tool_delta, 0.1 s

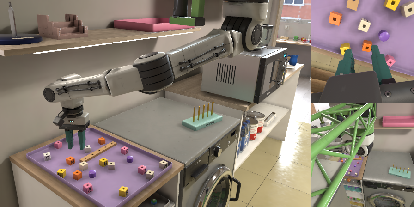R -271 504 881, 2 100 0, 100 -2 -10, 33. Base. Camera 624, 1 35 94, 100 -3 0

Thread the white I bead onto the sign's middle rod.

R497454498501500509500
